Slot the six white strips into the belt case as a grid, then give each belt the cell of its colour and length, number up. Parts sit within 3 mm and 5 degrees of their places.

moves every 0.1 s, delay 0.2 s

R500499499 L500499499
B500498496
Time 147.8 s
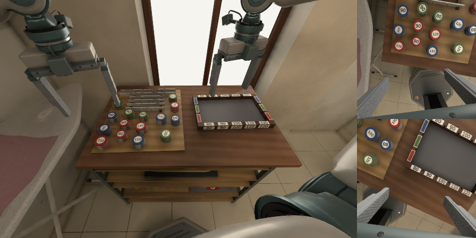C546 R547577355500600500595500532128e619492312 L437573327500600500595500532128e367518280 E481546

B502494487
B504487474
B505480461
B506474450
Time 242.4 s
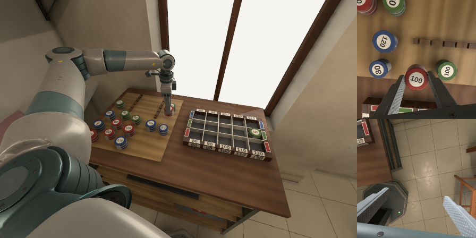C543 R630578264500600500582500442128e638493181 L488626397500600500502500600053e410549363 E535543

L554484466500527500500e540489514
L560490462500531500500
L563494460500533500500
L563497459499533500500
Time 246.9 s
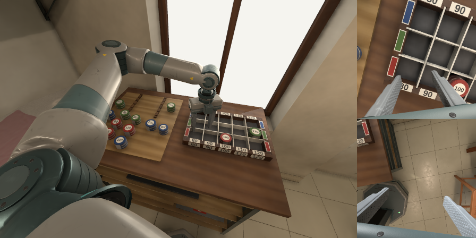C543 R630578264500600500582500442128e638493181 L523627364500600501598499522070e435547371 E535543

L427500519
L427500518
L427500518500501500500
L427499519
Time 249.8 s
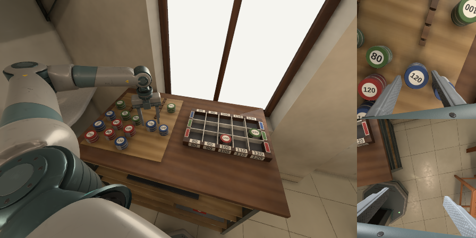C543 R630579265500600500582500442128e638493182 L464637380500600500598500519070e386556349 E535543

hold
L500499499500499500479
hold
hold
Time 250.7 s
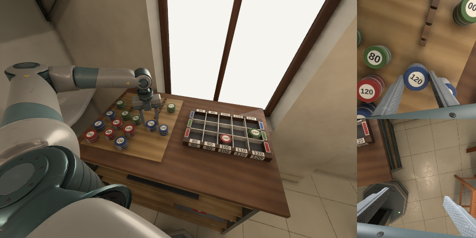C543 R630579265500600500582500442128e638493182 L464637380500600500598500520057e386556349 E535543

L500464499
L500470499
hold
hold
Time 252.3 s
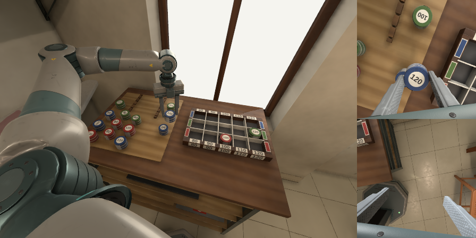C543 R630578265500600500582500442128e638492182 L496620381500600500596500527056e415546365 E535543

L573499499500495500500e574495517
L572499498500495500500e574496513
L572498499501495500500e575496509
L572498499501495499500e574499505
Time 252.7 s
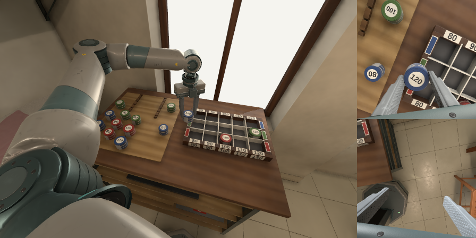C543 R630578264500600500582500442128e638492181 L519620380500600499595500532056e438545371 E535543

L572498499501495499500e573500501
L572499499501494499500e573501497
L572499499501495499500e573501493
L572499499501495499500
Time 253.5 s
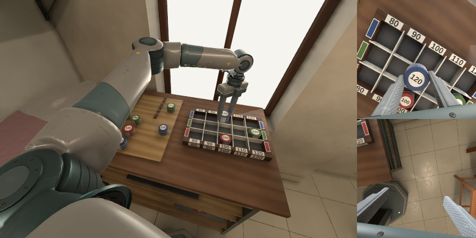C543 R630578264500600500582500442128e637492181 L565620380499600500590501543056e484545368 E535543

L570498500501495499500
L567499500501495499500
L554503500501496499500
L539508500501496499500
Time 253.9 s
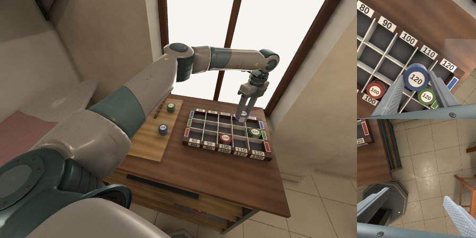C543 R630578264500600500582500442128e637492181 L588620380499600499588501548056e509548357 E535543

L522517500
L509526501
L502532501
L499535500
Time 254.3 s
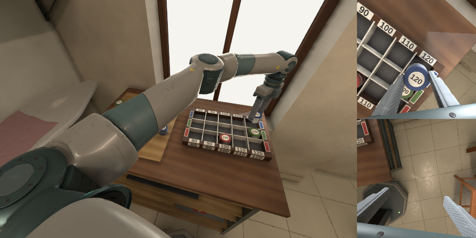C543 R630578264500600500582500442128e637492182 L601624380500600500586500552056e522552348 E535543

L498529499
L498520499
L498510499
hold
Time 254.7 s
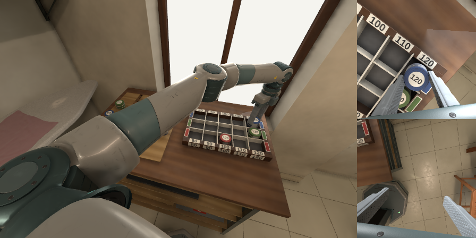C543 R630578264500600500582500442128e637492181 L602634380500600500586500552056e523558347 E535543

hold
hold
hold
hold
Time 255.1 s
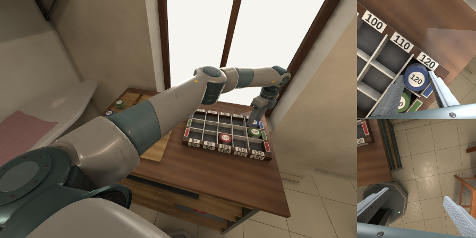C543 R630578264500600500582500442128e637492181 L602636380500600500586500552056e523559347 E535543

L497499499
L496499499
hold
L496499500
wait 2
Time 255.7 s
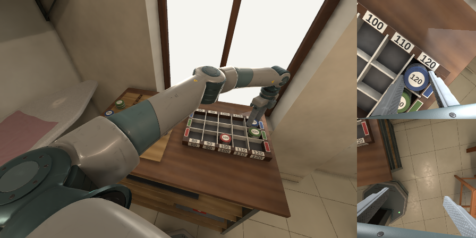C543 R630578264500600500582500442128e637492181 L601636380500600500586500552056e522559348 E535543

hold
L498499499500500500510
L498499499500500500509
hold
hold
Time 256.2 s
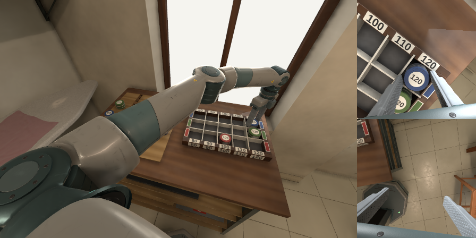C543 R630578264500600500582500442128e637492181 L601636380500600500586500552066e522559348 E535543

L498495499
L498484499
L494474500
L480473501
L463478502500500500497
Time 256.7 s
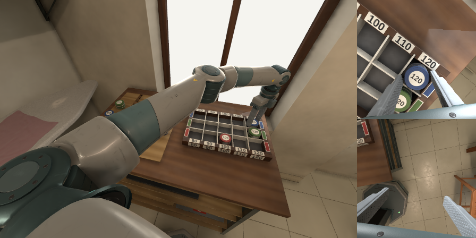C543 R630578264500600500582500442128e637492181 L601633380500600500586500552065e521557348 E535543

L443488503
L431494504
L424498503
L421499503e422492532
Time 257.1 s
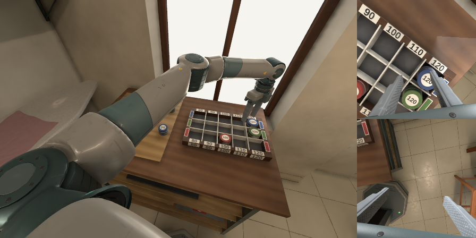C543 R630578264500600500582500442128e637492181 L587628382500600501586499552062e504551360 E535543

L421499503e424493526
L421499503e423492520
L421500503
L420500504
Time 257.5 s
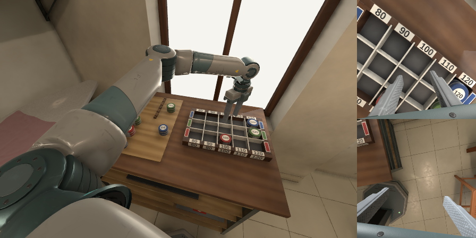C543 R630579264500600500582500442128e637493181 L560628383501600501586499552062e479549369 E535543

L421499504
L421499504
L421499504
L421500504
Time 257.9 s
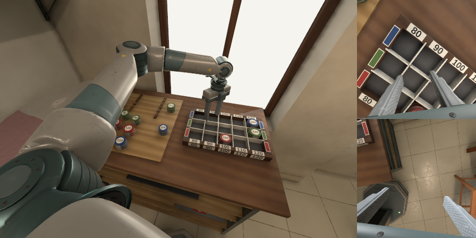C543 R630578264500600500582500442128e638493181 L539628384501600501586499552062e455547372 E535543

L422499504
L422499504e432502487
L422499504e433499483
L423499503
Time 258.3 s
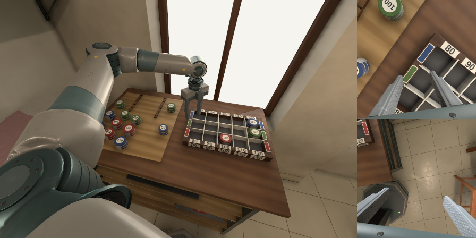C543 R630578264500600500582500442128e638493181 L514628386501600501586499552062e431548370 E535543

L423500503
L423500503
L423499504
L423499504
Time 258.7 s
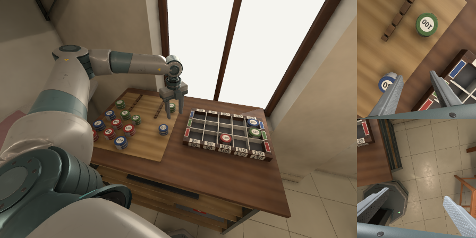C543 R630578264500600500582500442128e638493181 L490628388501600500586499552062e409549363 E535543

L423499504
L423499503
L423499503
L426499503
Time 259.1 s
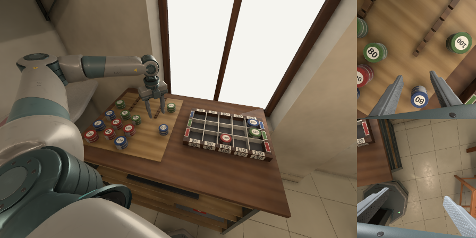C543 R630578265500600500582500442128e638493182 L466628390501600500586499552062e390552351 E535543

L435501503
L450502502
L469502501
hold
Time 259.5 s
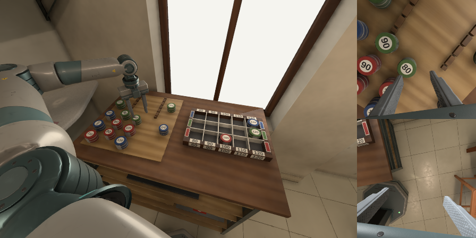C543 R630578265500600500582500442128e638493182 L445628391501600500586500552062e377555340 E535543

hold
hold
hold
hold
hold
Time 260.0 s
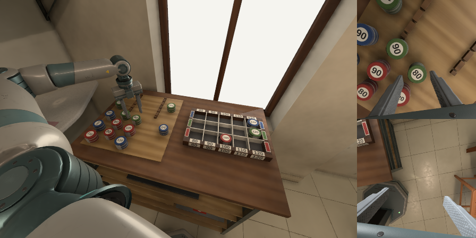C543 R630578265500600500582500442128e638493182 L441629391500600500586500552062e375555338 E535543

hold
L502498498
hold
hold
L501499499
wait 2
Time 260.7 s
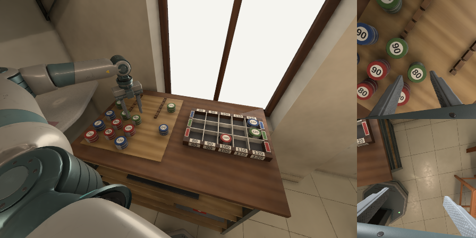C543 R630578265500600500582500442128e638493182 L441629391500600500586500552062e375555338 E535543

L500500499
L500507500
L500514500
L500519500
L500520500
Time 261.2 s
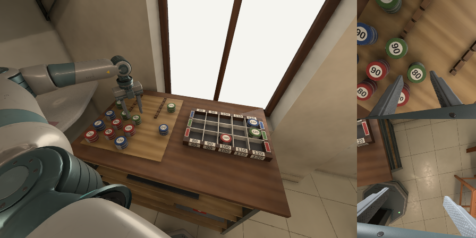C543 R630578265500600500582500442128e638493182 L441630391500600500586500552062e375555338 E535543

L500516499
L500511499
hold
hold
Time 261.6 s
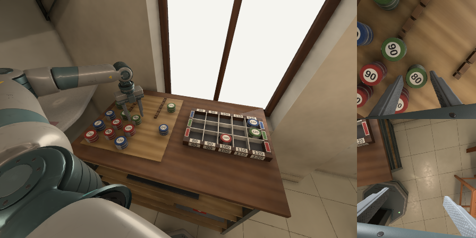C543 R630578265500600500582500442128e638493182 L441636391500600500586500552062e376556339 E535543

hold
L500499499500500500479
hold
hold
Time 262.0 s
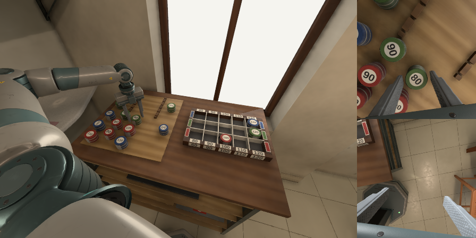C543 R630578265500600500582500442128e638493182 L441637392500600500586500552061e376556339 E535543

hold
L500498499
L500491499
L500482499
L500470499
L500464498
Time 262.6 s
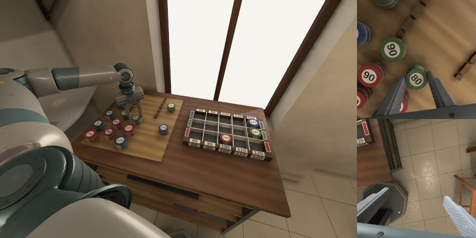C543 R630578265500600500582500442128e638493182 L441636391500600500586500552050e375556338 E535543

L500470498
L500482498
hold
hold
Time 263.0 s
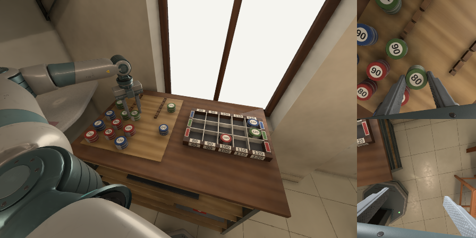C543 R630578265500600500582500442128e638493182 L441627391500600500586500552050e375555338 E535543

hold
hold
L514491497500499500500
L529485495500498500500e516492515
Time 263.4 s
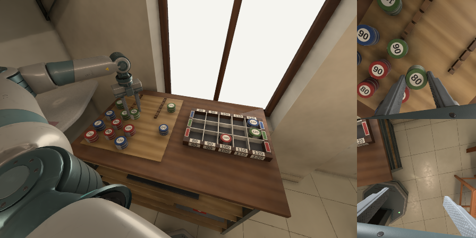C543 R630578265500600500582500442128e638493182 L441626391500600500586500552050e375555338 E535543

L547482493501497500500e527488525
L559484492500497500500
L566489491500497500500
L568493490500496500500
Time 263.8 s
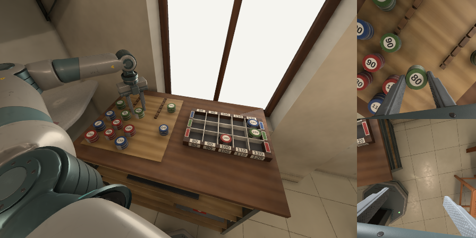C543 R630579265500600500582500442128e638493182 L453622390500600500584500554050e381552344 E535543

L568497490500496500500
L568498490500496499500e551491534
L568499490500496499500e553491532
L569499490500496499500e555491530
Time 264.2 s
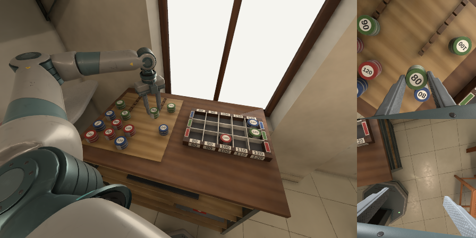C543 R630578265500600500582500442128e638493182 L474621387499600500582501558050e396549355 E535543

L569499490500496499500e558492528
L569498490500496500500e561492526
L568498490500496500500e562493523
L568498490501496500500e563494520
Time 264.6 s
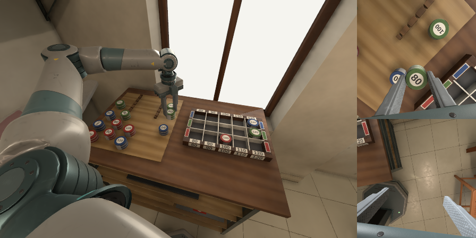C543 R630578265500600500582500442128e638493182 L496621384500600500579500561050e414546364 E535543

L568499490501496499500e566495517
L566500491501496499500
L554504492
L538509494500497499500
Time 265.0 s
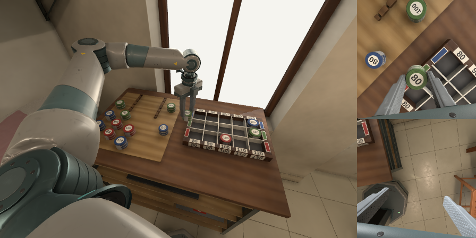C543 R630578264500600500582500442128e638493181 L517620382499600500576500565050e434544370 E535543

L521519496
L509527498
L502533499
L499535499
